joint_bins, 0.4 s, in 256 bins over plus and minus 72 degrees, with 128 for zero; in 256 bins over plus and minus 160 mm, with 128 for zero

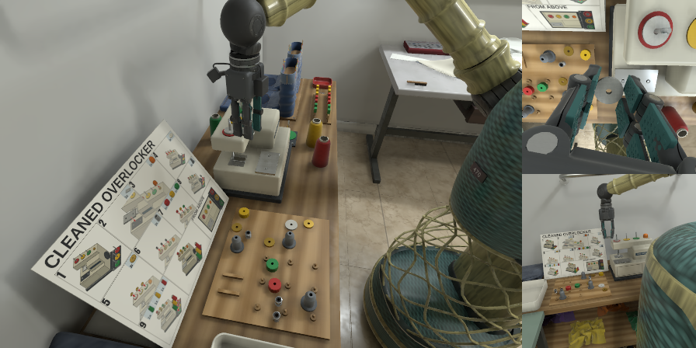R joints 133 14 49 81 -43 -76 69, 812 -2 253, 0 1 -100, -41 -91 0, 31. Torso joints 470. Base. Camera 750 582 617, 4 -75 -66, -100 -5 0

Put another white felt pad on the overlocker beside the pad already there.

128 137 125 122 125 122 116 64 128 128 128 128
